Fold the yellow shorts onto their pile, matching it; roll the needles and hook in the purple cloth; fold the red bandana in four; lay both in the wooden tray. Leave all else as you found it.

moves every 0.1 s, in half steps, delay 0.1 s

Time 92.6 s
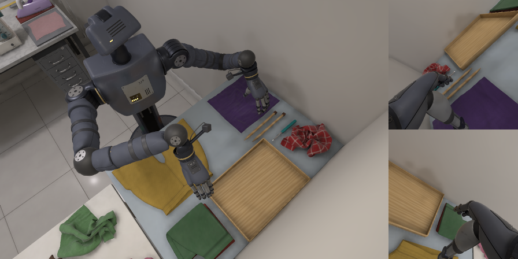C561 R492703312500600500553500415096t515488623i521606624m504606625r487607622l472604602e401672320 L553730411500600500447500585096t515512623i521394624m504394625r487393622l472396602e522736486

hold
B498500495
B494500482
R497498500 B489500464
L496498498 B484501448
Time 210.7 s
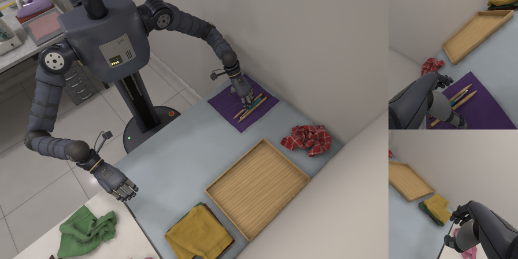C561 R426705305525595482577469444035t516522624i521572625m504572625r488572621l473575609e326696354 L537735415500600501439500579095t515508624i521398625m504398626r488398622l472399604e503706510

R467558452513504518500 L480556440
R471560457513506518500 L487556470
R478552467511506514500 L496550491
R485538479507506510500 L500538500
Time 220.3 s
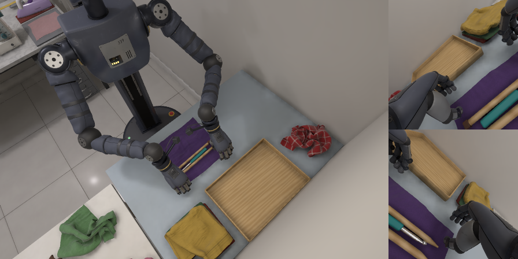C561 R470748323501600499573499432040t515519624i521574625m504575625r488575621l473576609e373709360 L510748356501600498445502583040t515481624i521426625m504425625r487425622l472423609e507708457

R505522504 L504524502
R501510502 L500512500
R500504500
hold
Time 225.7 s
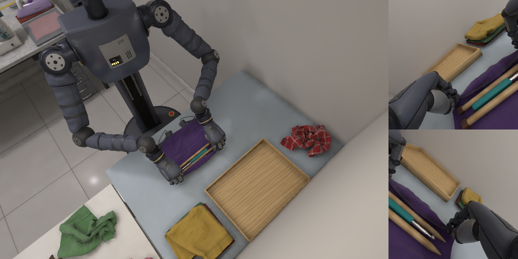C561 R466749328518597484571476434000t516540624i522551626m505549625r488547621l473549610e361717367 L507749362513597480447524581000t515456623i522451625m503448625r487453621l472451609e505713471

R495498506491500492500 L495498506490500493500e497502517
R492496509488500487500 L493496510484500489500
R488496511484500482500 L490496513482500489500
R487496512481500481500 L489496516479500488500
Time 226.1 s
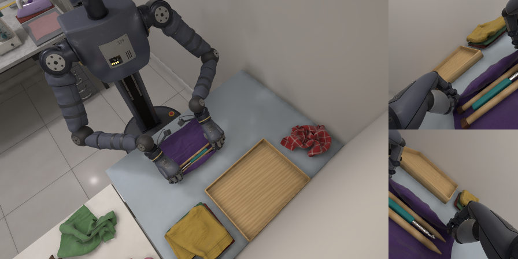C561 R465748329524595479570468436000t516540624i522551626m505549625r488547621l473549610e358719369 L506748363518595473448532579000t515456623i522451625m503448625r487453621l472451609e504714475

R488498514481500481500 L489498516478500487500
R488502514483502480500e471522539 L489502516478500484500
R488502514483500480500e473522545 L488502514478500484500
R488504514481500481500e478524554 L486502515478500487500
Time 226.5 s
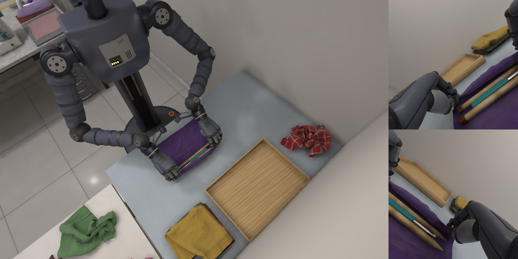C561 R463747331537587466563450441000t516540624i522551626m505549625r488547621l473549610e351724377 L504747366527587459453549573000t515456623i522451625m503448625r487453621l472451609e499718483

R488504514481500481500 L486504515478500487500
R488506514480500480500 L487506517477500485500
R488506514481500481500 L489506516478498487500e467516527
R488508514484500482500e503524582 L489508516480498487500
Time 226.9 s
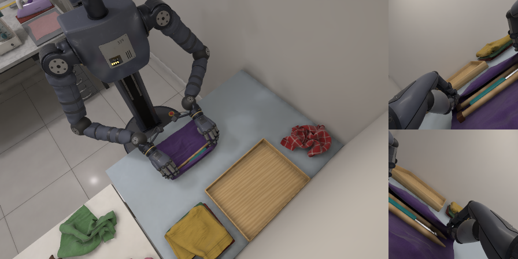C561 R461747334548575455555434449000t516540624i522551626m505549625r488547621l473549610e347729390 L501748369535576445459566563000t515456623i522451625m503448625r487453621l472451609e492722490

R491506512487500485500e508516568 L491508512483500487500
R493506508490500490500e508510548 L493506508488500491500
R498504504e507504527 L495502504
R498502501e503502510 L498502501499500498500
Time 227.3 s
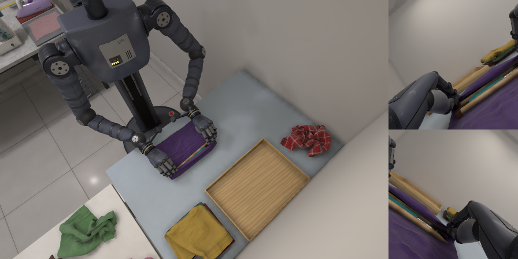C561 R459748336556565449548424456000t516540624i522551626m505549625r488547621l473549610e348733404 L500748371542565437464576554000t515456623i522451625m503448625r487453621l472451609e487724493

Re502500503
hold
hold
hold
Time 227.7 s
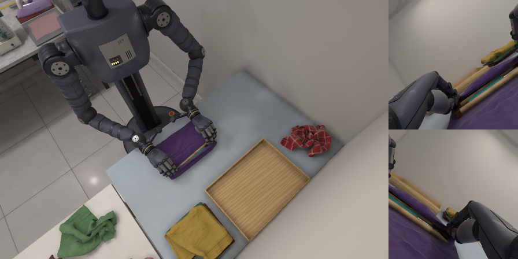C561 R459749336556565448547424456000t516540624i522551626m505549625r488547621l473549610e348733406 L499749371542564436465576554000t515456623i522451625m503448625r487453621l472451609e487724493

hold
L498500501
R496500505498500497500e498502507 L496500505497500500500
R492502509e493502515 L493502510496500498500
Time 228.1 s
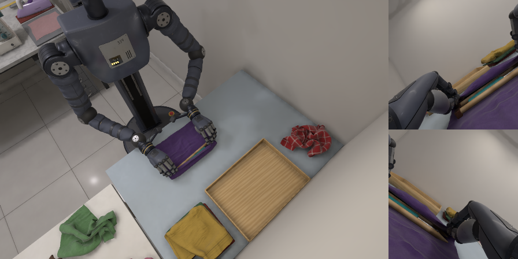C561 R459749336556564448547423456000t516540624i522551626m505549625r488547621l473549610e348733406 L499749371542564436465577554000t515456623i522451625m503448625r487453621l472451609e487724493

R490504513496500498500e492500516 L490504513496500498500
R491504512496500498500e491500512 L491504512496500498500
R493502508498500497500e494500505 L495502506
hold
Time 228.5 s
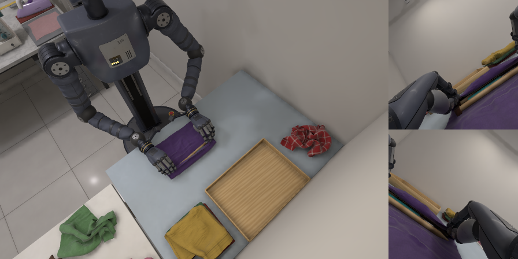C561 R457749339558562447546421458000t516540624i522551626m505549625r488547621l473549610e346733408 L497749373543562434466579552000t515456623i522451625m503448625r487453621l472451609e486724495

R500500500 L500500500
hold
hold
R500498500501500502500t504534482i497479490r500501500l499501500e495498494 L498498501t505472484i497518491m501510495
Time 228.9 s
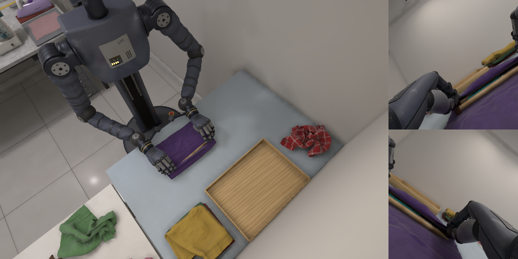C561 R457749339558561447545421458000t516540624i522551626m505549625r488547621l473549610e346733408 L497749373543562434466579552000t515456623i522451625m503448625r487453621l472451609e486724496

R498496501502500503500t502521490i498490495m500500498r499508501l498507501e490498487 L498496501503500500500t503484492i499507496m501502498r499492501l499494501
R494494502504500505500t500496498i499509500m499511499r499520502l497517501 L498494504507500502500t501508500i501488501m501488500r499480502l498482501
R494492505508500507500t500479501i500522501m499523501r499523501l500523500e484496482 L498492507509500506500t500525502i500478500m501483500r500478501l500475500
R490488507509502508500t500475501i499521499m500520501r501520499 L494490512512500509500t499529503i499478500m501479500r500481499l501483499
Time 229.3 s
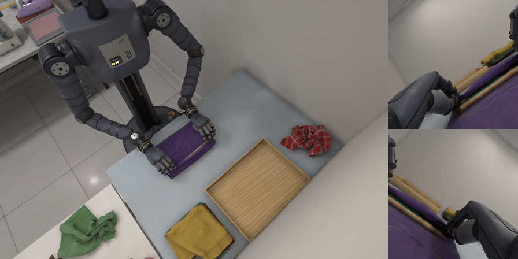C561 R456749339556564448547423456000t515541623i521556626m504555624r487560623l470560611e344733406 L497749374542564436465576554000t515457622i523445625m504442625r486440623l471440611e486724496

R488488514511500512500t500480501i500516499m500516500l501509499 L489490516514500509500t500520502i498484500m500486500r501490499
R486492518513500515500t500493500i500506499m500506500l501506499 L484492519514500509500m500493500r501494499l501495499
R484492519513500515500i500501500 L484490519514500509500t500502500i499499500m500499500
R484490519512500513500 L484490519517500510500t500499500
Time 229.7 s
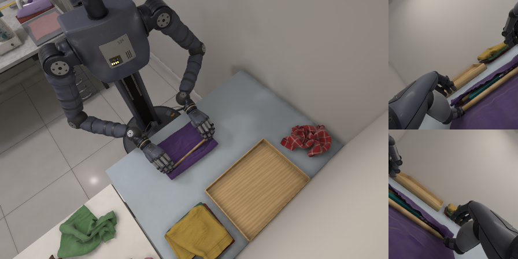C561 R454747342550573454554432450042t515518624i521575625m504574625r488575621l472575609e339731398 L494747378537573443460568561041t515482625i521425626m504425625r487426622l472425609e487723498

R484488519512498513500 L486488518517500510500
R484490519515498514500 L485488516516502511500
R485490516513498515500 L486488515516502511500
R486488515512498513500 L487488517514500509500
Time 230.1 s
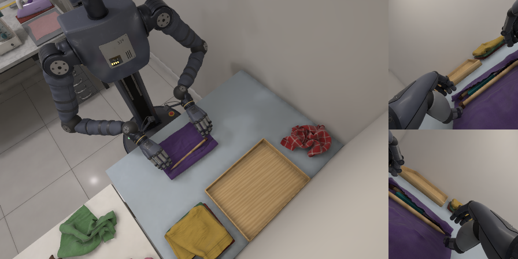C561 R450745347542582462560443444041t515519624i521574626m504574626r488575621l472577609e335728391 L491745382531582452455557569040t515481625i521426626m504426625r488425622l473423609e490721499

R486488518512500513500 L487488517514500509500
R486488518512500513500 L486490515517502510500
R487490517512498513500 L488490514516502508500
R490490513511498512500 L488490511513500508500
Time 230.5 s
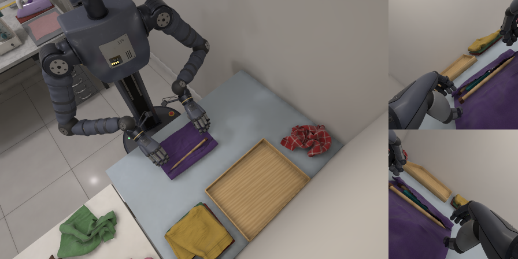C561 R446743351534589469566455440041t515519624i521574626m504574626r488575621l472577609e334725386 L488743386524589462452545575040t515481625i521426626m504426625r488425622l473423609e493719499

R493492510509500508500 L492492509510500507500
R495494506506500505500 L495494506506500505500
R496496505 L498496504504500502500
R498498501501500502500
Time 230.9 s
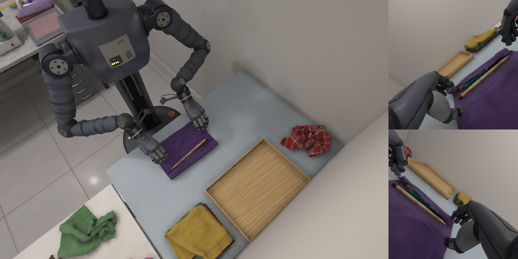C561 R445742353529592475569462438041t515519624i521574626m504574626r488575621l472577609e335724383 L486742388520593468450538578040t515481625i521426626m504426625r488425622l473423609e495719497

hold
hold
hold
R496500508502500503500 L495500506504500502500
R491500514505500506500 L490500513508502504500
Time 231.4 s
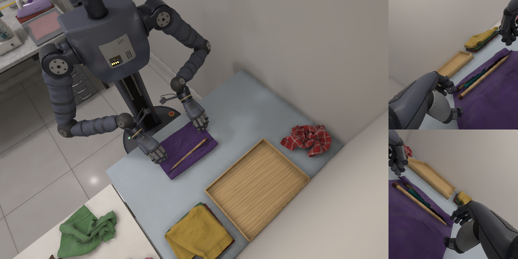C561 R445741353528593475569462438041t515519624i521574626m504574626r488575621l472577609e335724383 L486742388520593468450538578040t515481625i521426626m504426625r488425622l473423609e495719497

R485500523510502510500e502498496 L485500521512502509500
R481502531512502513500e505500496 L482502526516502511500
R479506535515502517500e509502498 L480506527518502511500
R481508534515504517500 L480508527520500510500
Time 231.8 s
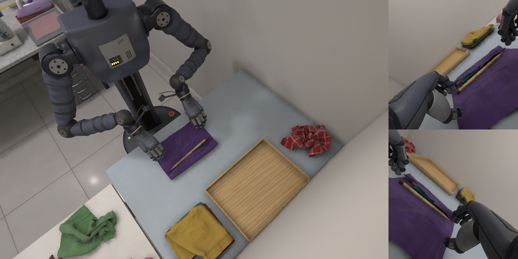C561 R441742358521596481571471435041t515519624i521574626m504574626r488575621l472577609e335724383 L483742392514596476450528582040t515481625i521426626m504426625r488425622l473423609e496718497

R483510530515504517500 L482510526518500511500
R483514530515502517500 L482514523518502511500
R483524527513502515500 L484526522517502510500
R485536523512504513500 L485536521516500508500
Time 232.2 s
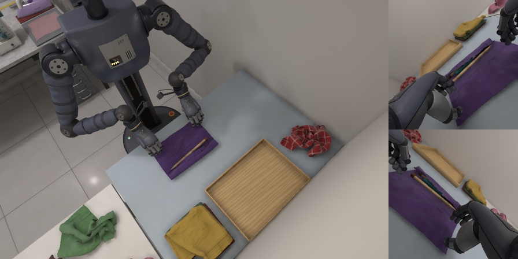C561 R437744365509599491572487431041t515519624i521574626m504574626r488575621l472577609e338725384 L478744398506599489449512585040t515481625i521426626m504426625r488425622l473423609e496718496

R489538518510502510500 L489538516512500506500
R492530513506502505500 L492530509508500504500
R496516505 L495516504
R498506501501500502500 L498504501501500502500
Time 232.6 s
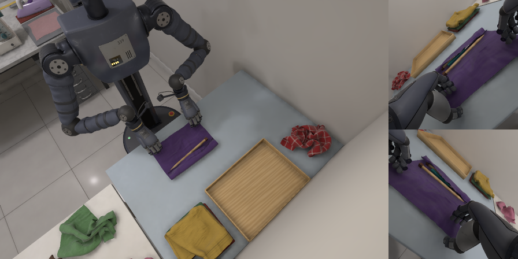C561 R434752370502600498571497430041t515519624i521574626m504574626r488575621l472577609e337726386 L475752402502600498448502586040t515481625i521426626m504426625r488425622l473423609e494719497

R500500500
hold
hold
R500504500 L500504500e506496501
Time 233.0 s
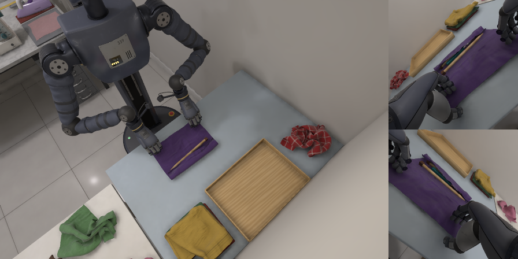C561 R434752370501600499571498429041t515519624i521574626m504574626r488575621l472577609e338727386 L475752402501600499448501586040t515481625i521426626m504426625r488425622l473423609e494719497

R500508500 L500508500
R500510500 L500510500
R500510500 L500510500
R500510500 L500510500
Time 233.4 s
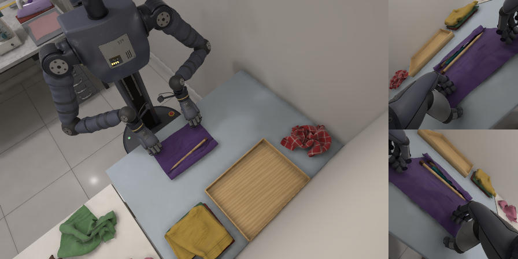C561 R434754370501600499571498430041t515519624i521574626m504574626r488575621l472577609e337727387 L475754402501600499448502586040t515481625i521426626m504426625r488425622l473423609e495718497

R500508500 L500508500
R500506500 L501506502
Rt500501500
hold
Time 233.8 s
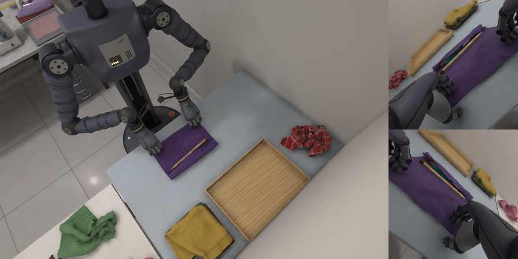C561 R434755370501600499571498430041t515519624i521574626m504574626r488575621l472577609e337727387 L475755402501600498448502586039t515480624i521426626m504426625r488425622l473423609e494718498

Rt500501500 L500506500
Rt500505500i500495500m500495500r500496500l500496500 Lt500496500i500505500m500504500r500504500l500504500
R500506497r500495500l500495500 L502506499t500495500r500505500l500505500
R502506496i500494500m500494500l500495500 L504506495i500506500m500505500r500505500l500505500
R505506494t500506500i500494500m500494500r500495500l500495500 L505506494t500495500i500506500m500505500r500505500l500505500
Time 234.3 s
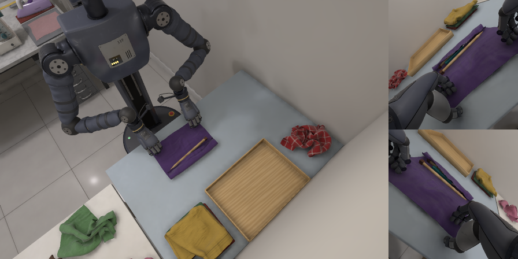C561 R434755370501600499571498430035t515520625i521570626m504570626r488571621l472573609e337727387 L475755402500600499449501586035t515480625i521430626m504429625r488429622l472427609e494719498

R507506492i500494500m500494500r500495500l500495500 L507506492t500494500i500506500r500505500l500505500
R505506494t500506500i500494500m500494500r500495500l500495500 L505506494i500506500m500505500r500505500l500505500
R505506494t500507500i500494500m500494500r500495500l500495500 L505506494t500493499i500506499m500505500r500505500l500505500
R504506492t500507500i500494500m500494500r500495500l500495500 L505506494t500493499i500506499m500505500r500505500l500505500
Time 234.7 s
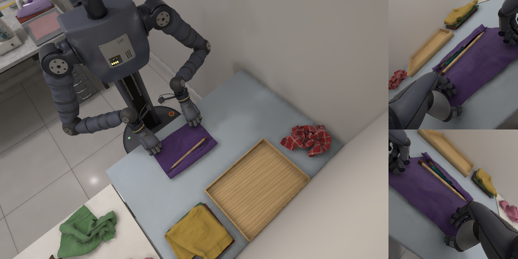C561 R435755369501600499571499430026t515522625i521563626m504563626r488565621l472567609e338727387 L476755401500600499449501586026t515477625i521436626m504435625r488435622l472433609e495719497

R504506492t500508500i500494500m500494500r500495500l501495500 L507506492t500493500i500506500m500505500r500505500l500505500
R504506492t500509499i500494499m500494499r500495500l501495500 L507506492m500505500r500505500l500505500
R506508491t500510499i500494500m500494500r500495500l500495500 L505506494t500494500i500504500m500505500r500505500l500505500
R506508491t500509499i500494500m500494500r500495500l500495500 L505506494t500492499i500506500m500505500r500505500l500505500
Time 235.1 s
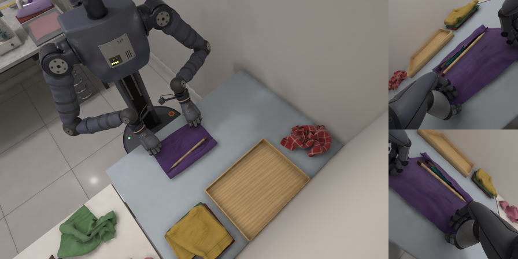C561 R435754368501600499571499430013t515528625i521556625m504556625r488559622l473560609e339727386 L476754400500600499449501586016t515473625i521443626m504441625r488441622l472439609e495719496

R504506492t501508499i500495500m500495500r500495500l500495500 L507506492t501491499m500505500r500505500l500505500
R505506494t501507500i500494499m500494500r500495500l500495500 L507506492t501492499i500506500m500505500r500505500l500505500
R505506494t500506500i500495499m500495500r500495500l500495500 L505506494t500494500i500506499m500505500r500505500l501505500
Rt500507500r500495500l500495500 Lt500494500m500505500r500505500l501505500
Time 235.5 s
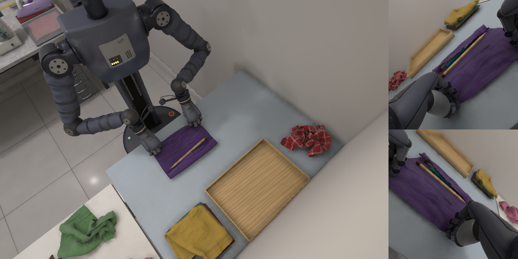C561 R437754367501600499571498430001t515534625i521550625m504549626r488553622l472554609e340727386 L477755398501600499449501586004t515467625i521449626m504447625r488447622l472446609e495719495

Rt500510499r500495500l500495500 Lt500493500m500505500r500505500l500505500
Rt500511498 Lt500491499m500504500l500503500
Rt501512496i499497498m500497498 Lt501488497i500504499m500502499
Rt503526490i498488495m501493496 Lt503474490i499511495m501507496
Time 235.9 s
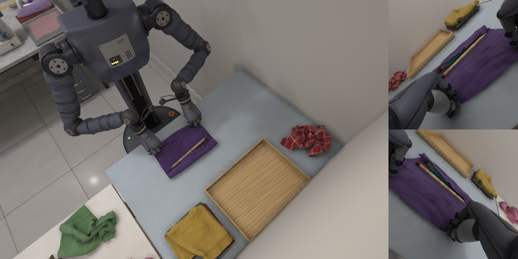C561 R437754367501600499571498430000t515536626i521550625m504548626r488548622l472549609e340727386 L477754398501600498449502586000t515466626i521452625m504451626r488452622l472451609e495719494

Rt505537482i498481492m501490494 Lt504462482i498518491m501510494
R499502496t506541479i498479490m502489494 L502500499t505461479i497518490m501512493
R496492495499500498500t506539479 L503492500
R495480494 L503478498499500498500t505463480
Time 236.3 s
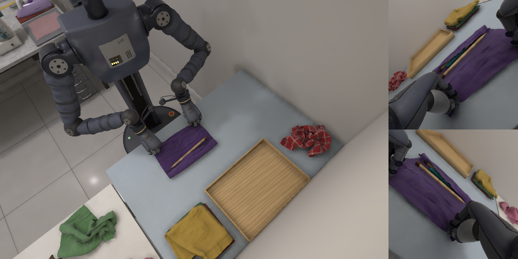C561 R437754367501600499571498430000t514541625i521550626m502547625r488547622l472549609e340727385 L477754398501600498449502586000t515460624i521454624m504451626r488453622l472451609e495719494

R497468492498500497500e501492484 L503466498496500498500
R502456489t505530482 L505456494496500498500
R505450484496500498500i497480490 L510452490496500498500
R513452478 L516452481
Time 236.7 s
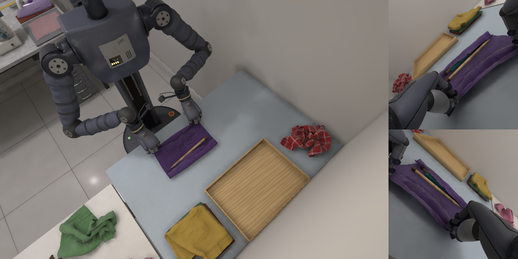C561 R437746365503600497571496430000t514547623i522549625m502547626r488547622l472549609e341726383 L478746397502600496448504586000t514458624i522453624m503450626r488453622l472451609e496719493

R520456473 L521456477
R525460469 L526460471
R528464467 L529464466
R531468465501500502500 L530468463503500500500e520488453
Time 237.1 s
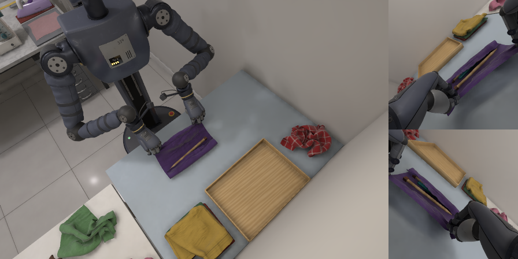C561 R442737359504600496571495430000t514547623i522549625m502547626r488547622l472549609e348724378 L483737392502600495449505586000t514458624i522453624m503450626r488453622l472451609e499718486

R531470462504500502500 L531470462504500502500
R532474459505500504500t506530483 L533474461504500502500
R532478459504500505500 L533478461505500504500
R535482459504500505500 L535480459505500504500
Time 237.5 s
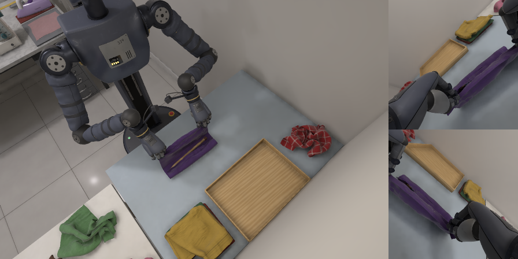C561 R448731351501600499571499430000t514547623i522549625m502547626r488547622l472549609e358721372 L490731383501600498449502586000t514458624i522453624m503450626r488453622l472451609e503715476

R535486459505500506500 L536484458507500502500
R534488458508500507500 L535490457508500504500
R534490458508500507500 L534492458509498506500
R531494462505500506500e537472475 L530494463509500506500
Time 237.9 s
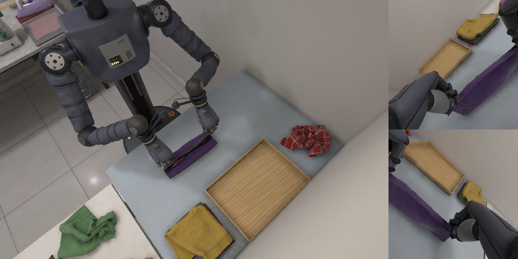C561 R456728342497600504571505430000t514547623i522549625m502547626r488547622l472549609e368716367 L498728374497600504449495586000t514458624i522453624m503450626r488453622l472451609e505713466

R526496468504500505500e523468471 L525496469507500502500
R516498478502500503500e513472473 L517498480504500502500
R508498487502502503500e504482482 L510498487
Re501492492
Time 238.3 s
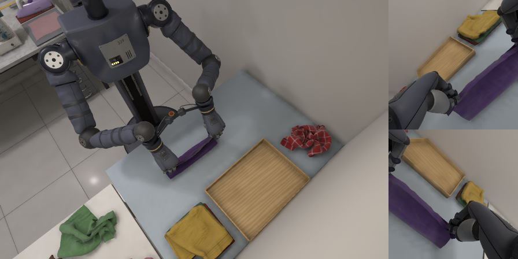C561 R461727336493599507571510430000t514547623i522549625m502547626r488547622l472549609e374710361 L502728369494599509449489585000t514458624i522453624m503450626r488453622l472451609e506710458

R500500500500500500500
R500500500
hold
hold
R505502494501500502500 L505502494503500500500
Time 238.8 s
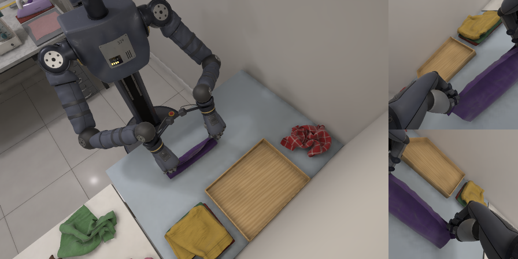C561 R461727336492599507570511430000t514547623i522549625m502547626r488547622l472549609e374709360 L503727368495599509449490585000t514458624i522453624m503450626r488453622l472451609e506709458

R511504484504500502500 L512504486505500504500
R520510473508500507500 L521510475509500506500
R527518465510500510500 L529518466512500506500
R530524463511500512500 L531524465513500508500
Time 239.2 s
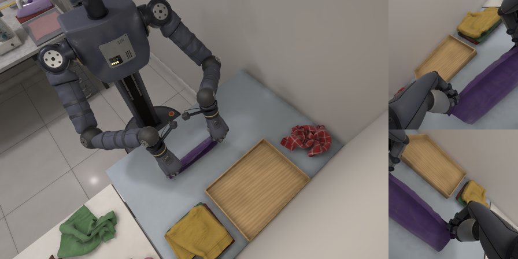C561 R464729332489599512570516430000t514547623i522549625m502547626r488547622l472549609e378707359 L506729365492599514449484585000t514458624i522453624m503450626r488453622l472451609e506708454

R528528467511500512500 L528528467514500509500
R526534471511500512500 L525534469514500509500
R521542472511500512500 L523540473514500509500
R518546477511500512500 L519546479515500507500
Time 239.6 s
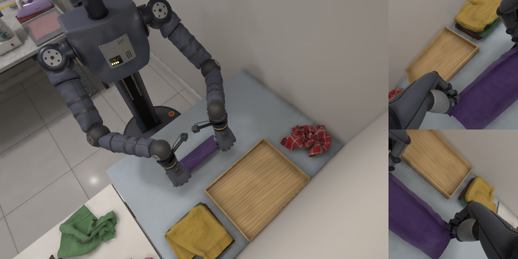C561 R470736326480596520568529432000t514547623i522549625m502547626r488547622l472549609e388701358 L511736358485596524451471582000t514458624i522453624m503450626r488453622l472451609e505704445

R516548481511500512500 L516548481515500507500
R511550484511500512500 L512550486513500508500
R507548490510500510500t506529483e540466503 L508546491512500506500
R505538494506500508500e528468501 L505536494508500504500
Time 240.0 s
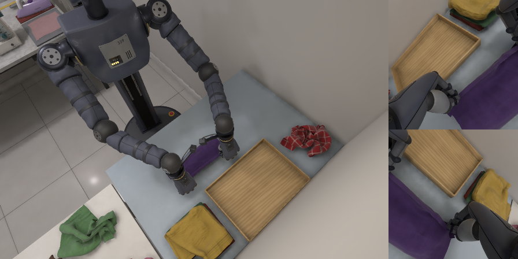C561 R473746322472591529565541436000t514548622i522549625m502548626r488547622l472549609e398694360 L514746355479591535453459578000t514458624i522453624m503450626r488453622l472451609e502702437

R501524494 L502524496504500502500
R498512497501500502500
L501502502
hold
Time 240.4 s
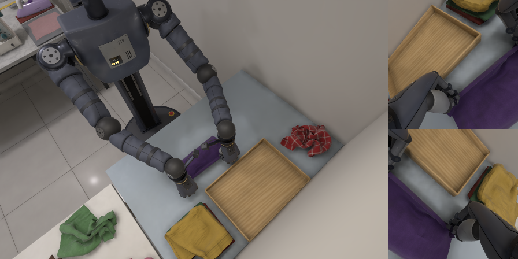C561 R473750322469590531564544437000t514548622i522549625m502548626r488547622l472549609e402689360 L515750354477590537454456577000t514458624i522453624m503450626r488453622l472451609e500701434

hold
R500498497497500500500l500501500 L502498499t505467482i496518490
R502494496496500498500t504517491i498489495m502496497r499504500l499506501e490500493 L503494498496498498500t504478490i498508496m501504496r499494501l499494501
R502490493494500495500t502493500i500507500m501511500r499515501l498516501e480502487 L505488496492500496500t501503499i500492500m501490499r499487501l498487501
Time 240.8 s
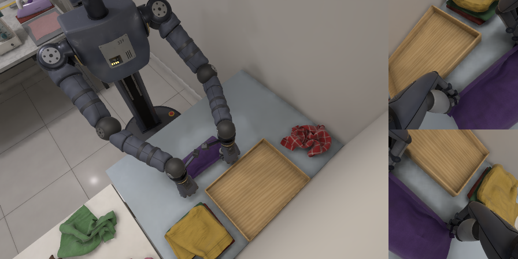C561 R473750321469590530564543436000t514548622i522549625m502548626r488547622l472549609e402689360 L515750354478590537454457577000t514458624i522453624m503450626r488453622l472451609e500701434

R502484493491500492500t501476502i500519500m501518499r499521502l500523500e475508486 L505484496491500494500t501519501i500477502m501481500r499478500l499480501
R503480498489498488500t500470503i500520500m501520500r500519500l501516499e466516488 L502480496487500492500t500524501i500480500m501483499r500482499l501480499
R506476501488498487500t500475502i498517499m502515499r501510499 L498476497483500490500t500518501i499482500m500486500r501489499l502488499
R502478503487498485500t500491500i499507500m501509500r501506499l501505499 L497476500482500489500t500507500i499493499m500494500r501494500l501494499
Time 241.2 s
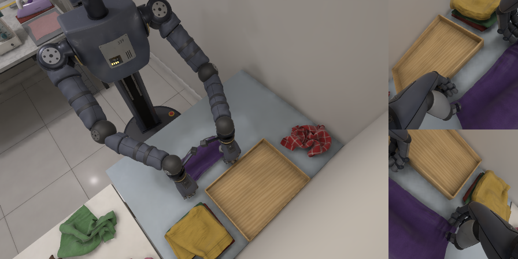C561 R474747320476594524567534434027t515525624i523568626m503566625r487568622l472570610e397691357 L516747353482594529452466581028t515475624i522432626m504432625r487431622l472429610e501702436

R500478503485496483500t500499500i499502500 L498480501483500490500
R496484505487496485500 L494484502483500490500r500498500
R498484507487496485500t500501500 L491486504482502489500
R497488510487496485500 L489486508482502489500
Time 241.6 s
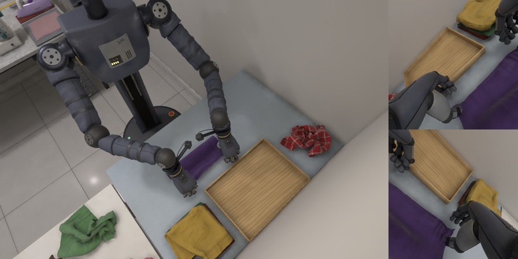C561 R475743320486598513572519433036t515521624i521572626m504572625r488572622l472574609e389696356 L515743352490598516449481584036t515478624i521428625m504428625r488427622l472426609e503705443

R493488510485496483500 L488488511483502490500
R491488512485494483500 L486490511483502490500
R491490514487494485500 L484490512483502490500
R490494517487496485500e464530512 L481492514481502491500
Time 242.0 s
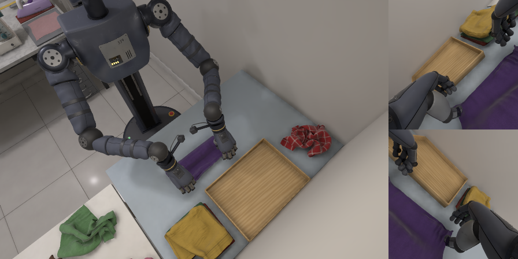C561 R474740322498600502576503435036t515522624i521572626m504572625r488572622l472574609e380702356 L513740354498600503450497586036t515478624i521428625m504428625r487427622l472426609e503709451

R489496518489496486500e463532515 L482494516483502490500e502514543
R489496516490496487500 L483498515486502491500
R491498512490498490500 L485498513488502494500
R494500509492498493500 L490500510492500496500
